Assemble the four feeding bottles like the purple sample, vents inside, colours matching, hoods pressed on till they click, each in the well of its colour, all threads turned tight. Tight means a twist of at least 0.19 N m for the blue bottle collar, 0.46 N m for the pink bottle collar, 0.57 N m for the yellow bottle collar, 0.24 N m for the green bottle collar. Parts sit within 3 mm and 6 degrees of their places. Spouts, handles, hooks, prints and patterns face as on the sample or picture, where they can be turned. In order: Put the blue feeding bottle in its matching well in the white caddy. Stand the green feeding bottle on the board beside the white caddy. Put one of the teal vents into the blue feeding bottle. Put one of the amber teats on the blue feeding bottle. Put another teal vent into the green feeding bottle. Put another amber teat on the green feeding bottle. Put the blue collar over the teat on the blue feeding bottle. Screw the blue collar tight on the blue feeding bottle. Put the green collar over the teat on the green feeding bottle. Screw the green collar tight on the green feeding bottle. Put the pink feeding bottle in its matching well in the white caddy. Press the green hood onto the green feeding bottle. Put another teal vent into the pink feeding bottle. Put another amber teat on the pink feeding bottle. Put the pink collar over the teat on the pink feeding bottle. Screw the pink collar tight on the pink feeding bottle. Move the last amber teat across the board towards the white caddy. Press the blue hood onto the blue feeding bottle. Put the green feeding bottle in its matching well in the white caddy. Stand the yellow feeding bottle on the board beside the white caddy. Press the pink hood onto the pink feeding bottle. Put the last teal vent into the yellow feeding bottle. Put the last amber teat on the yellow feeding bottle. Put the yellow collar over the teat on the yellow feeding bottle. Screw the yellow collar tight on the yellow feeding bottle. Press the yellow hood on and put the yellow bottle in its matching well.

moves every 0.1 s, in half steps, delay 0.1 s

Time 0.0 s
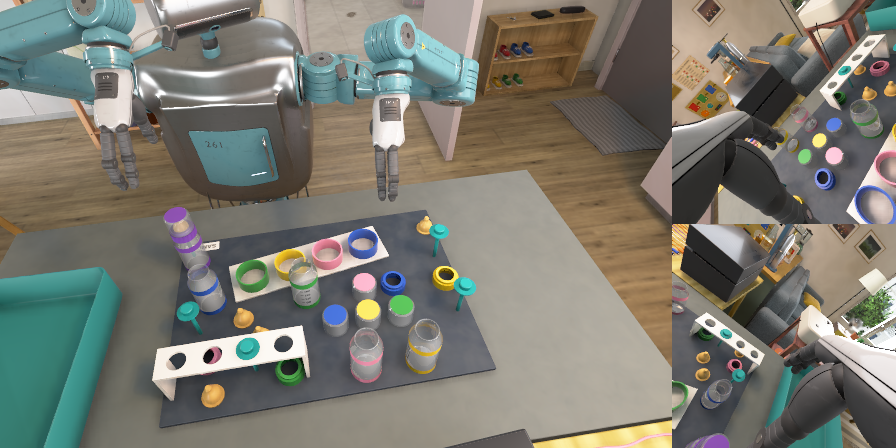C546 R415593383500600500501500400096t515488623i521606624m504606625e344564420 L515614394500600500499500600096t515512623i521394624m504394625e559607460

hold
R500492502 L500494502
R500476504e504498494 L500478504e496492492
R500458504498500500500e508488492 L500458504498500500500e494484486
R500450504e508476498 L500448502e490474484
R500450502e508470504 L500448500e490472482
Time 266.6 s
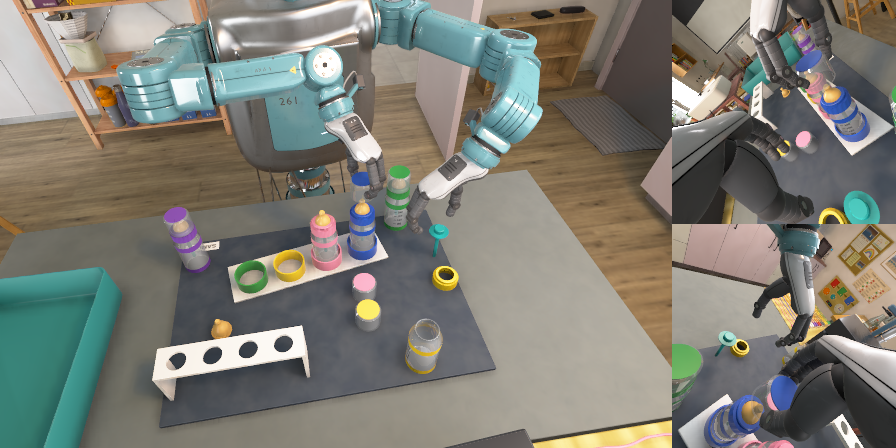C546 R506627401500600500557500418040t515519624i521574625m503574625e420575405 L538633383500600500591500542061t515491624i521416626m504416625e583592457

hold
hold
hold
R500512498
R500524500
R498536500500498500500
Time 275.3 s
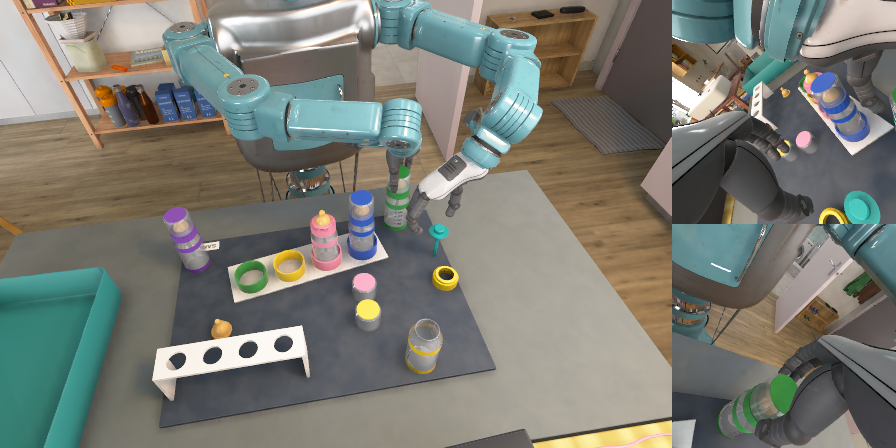C546 R526639421500600500533500594053t515513624i521580625m504581625e454591416 L538633383500600500591500542054t515486624i521418626m504417625e583592457

Rt500504500i500495500m500495500 Lt500503500i500499500
Rt500504500i500495500m500495500 Li500499500
Rt500499500i500501500m500495500 Li500499500
Rt500506500i500497500m500499500
Rt501521497i500487498m500495499
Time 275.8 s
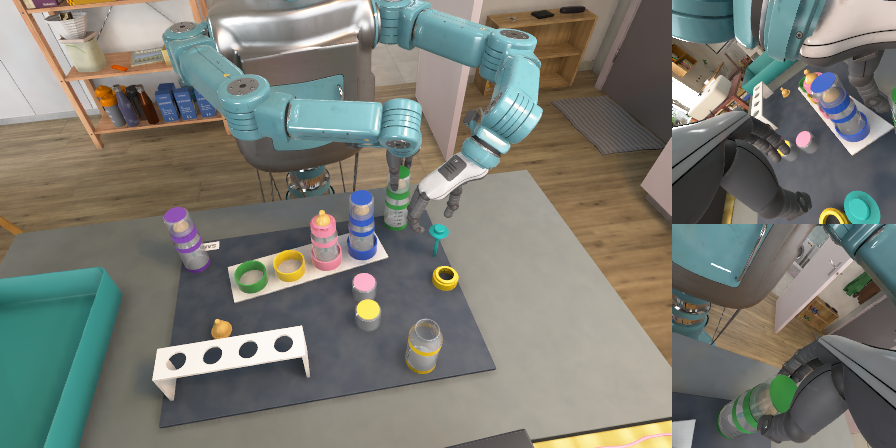C546 R526639421500600500533500594047t515515624i521577625m504576625e454591416 L538633383500600500591500542054t515487624i521419626m504419625e583592457

Rt503536491i499478495m500490497
R500494500500502500500t503538488i499475493m500487496 L500500496500498500500
R500480500500504500500t503539487i499473493m500485496 L498500488498492500500
R494472500500512500500e476478484 L496500474498484502500
R482472500498526498500 L493502458496474502500
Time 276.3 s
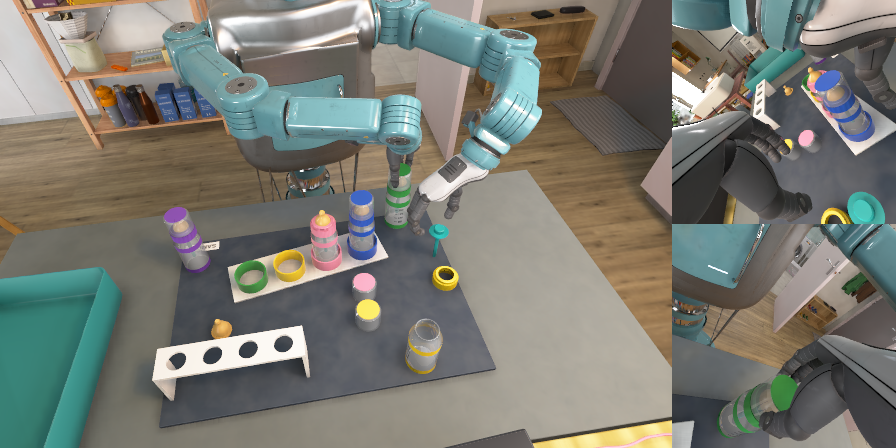C546 R526636421500600499537501593042t515518624i522575625m503576625e453589415 L538633380499600499588501547054t515488624i521419626m504419625e582592457

R470476499498536498500 L491502446496468502500
R462478499498538498500 L489502440494464502500
R458484501500540498500 L489502440494464502500
R454488501500540498500 L491502440494464502500
R452492501498540500500e418474479 L489500440494462504500
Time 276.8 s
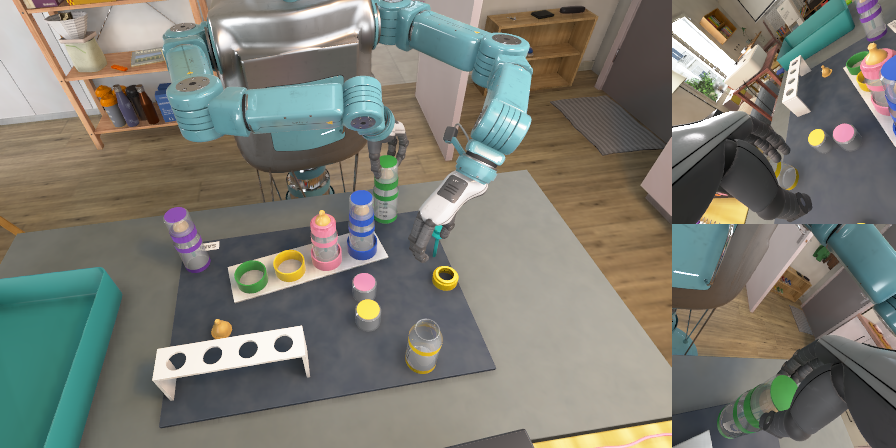C546 R516631421501600497566501575042t515518624i522575625m503576625e432584406 L535634365498600495569505572054t515488624i521419626m504419625e576592451

R450492501498540500500e424464487 L489502440494462504500
R448494501498540500500 L491502440494464502500
R448494501498540498500 L489502440494464502500
R448496499498538498500 L489504440494464502500
R448494499500538500500 L491504440494462502500
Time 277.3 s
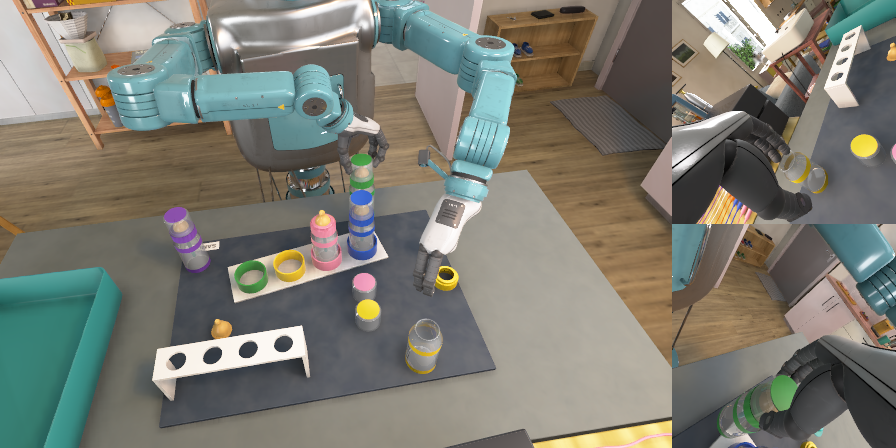C546 R503629421501600494588502547042t515518624i522575625m503576625e412576404 L532634349497599490542511590054t515488624i521419626m504419625e566590444

R448494499500540500500e436458511 L491506444494462502500
R450494497498540500500 L489508446494464502500e441492471
R450496495498540500500 L491512450494464502500
R452496491498540500500 L493516456494464502500
R454496489498540500500 L493520470494470502500
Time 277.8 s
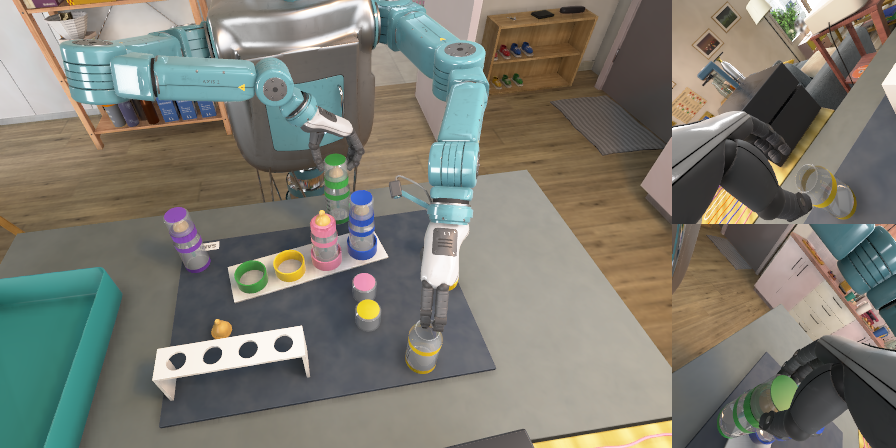C546 R489628420499600493599502512042t515518624i522575625m503576625e396566408 L530637336499599485509515598054t515488624i521419626m504419625e550590437

R456494487498540500500 L496518484496480500500
R458494485498540500500 L500514494498488500500
R458494481498540498500
R460496477498540500500
R462496475498540500500
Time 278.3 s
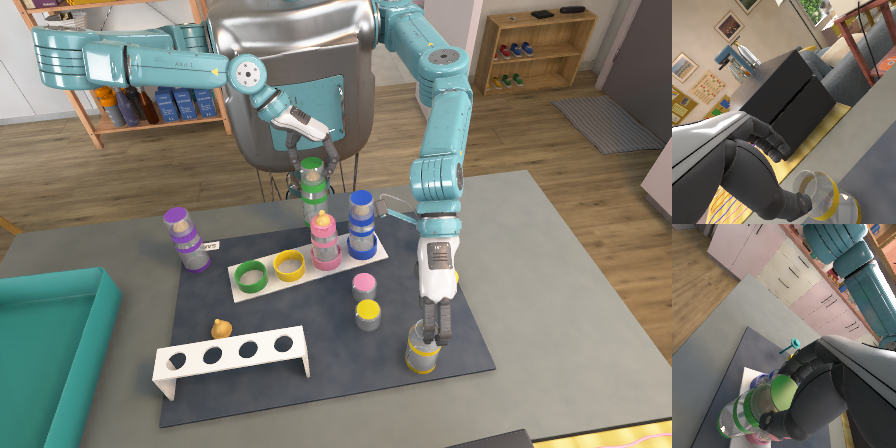C546 R478627416497600492597501476042t515518624i522575625m503576625e386563413 L529639333500598483499517598054t515488624i521419626m504419625e546591436

R464494473496540500500t505539486m501485495
R463494471496540500500e476492512
R465496467498540500500e480494510
R467496465498540500500e484496508
R467494463496540500500e490494508
